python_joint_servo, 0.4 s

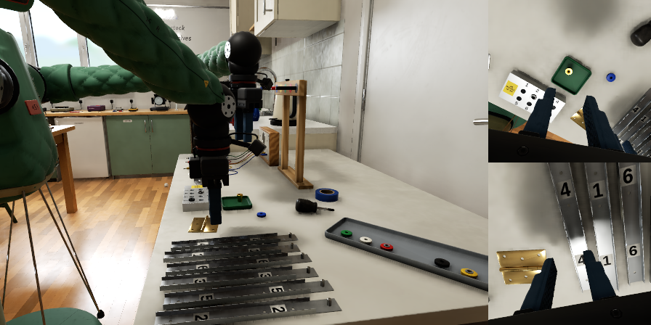R joints -14 118 -8 124 102 -56 43, 553 -540 60, 0 0 -100, -20 -98 0, 34. L joints 95 -6 -86 80 -86 94 -86, 681 -353 179, -1 0 -100, 14 -99 0, 35. Torso joints 565. Camera 414 -1086 294, 34 91 -23, 94 -35 -1
right.servo_j([-0.250, 2.063, -0.143, 2.159, 1.775, -0.969, 0.754])
right.gripper.move(0.034)
left.servo_j([1.652, -0.107, -1.509, 1.391, -1.499, 1.632, -1.496])
left.gripper.move(0.035)
torso.move(0.565)

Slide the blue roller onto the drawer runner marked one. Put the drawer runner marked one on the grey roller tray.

right.servo_j([-0.059, 2.079, -0.396, 2.216, 1.751, -0.920, 0.696])
left.servo_j([1.593, -0.246, -1.568, 1.208, -1.556, 1.568, -1.501])
